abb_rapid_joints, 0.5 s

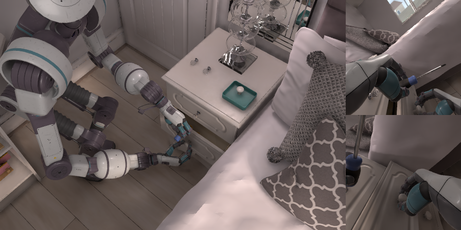R joints 32 16 -39 74 33 26 78, 594 31 359, 46 89 0, 87 -45 -18, 22, tips 23 37 153, 35 79 154, 10 78 155. L joints 28 18 -30 122 -5 -50 13, 580 5 528, 34 -8 -94, -85 41 -34, 25, tips 21 -34 153, 33 -77 154, 10 -80 154. Torso joints 269. Base. Camera 793 -896 2018, -15 55 -82, 97 23 -3
T_ROB_R: MoveAbsJ [31.7,15.8,-39.2,73.7,33.3,25.7,78.3], vmax, fine, tool0;
T_ROB_R: g_MoveTo 21.6;
T_ROB_R: Set_thumb [22.5,36.6,152.8];
T_ROB_R: Set_index [34.5,78.8,154.1];
T_ROB_R: Set_middle [9.7,78.3,154.9];
T_ROB_L: MoveAbsJ [27.7,17.6,-30.2,122.5,-5.0,-50.4,13.1], vmax, fine, tool0;
T_ROB_L: g_MoveTo 24.9;
T_ROB_L: Set_thumb [21.5,-33.5,153.2];
T_ROB_L: Set_index [33.4,-77.5,154.4];
T_ROB_L: Set_middle [9.8,-80.1,154.0];
Set_torso [269.4];
Set_base [0.0,0.0,0.0];

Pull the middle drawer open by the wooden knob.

T_ROB_R: MoveAbsJ [27.8,23.8,-39.3,77.9,33.9,29.2,82.2], vmax, fine, tool0;
T_ROB_R: g_MoveTo 6.5;
T_ROB_R: Set_thumb [25.8,71.3,139.6];
T_ROB_R: Set_index [31.6,63.5,148.8];
T_ROB_R: Set_middle [7.8,59.8,146.5];
T_ROB_L: MoveAbsJ [27.7,17.6,-30.2,122.6,-5.0,-50.4,13.1], vmax, fine, tool0;
T_ROB_L: g_MoveTo 10.1;
T_ROB_L: Set_thumb [25.6,-72.5,138.3];
T_ROB_L: Set_index [31.0,-59.7,147.4];
T_ROB_L: Set_middle [8.0,-63.3,146.9];
Set_base [0.0,-0.1,0.0];
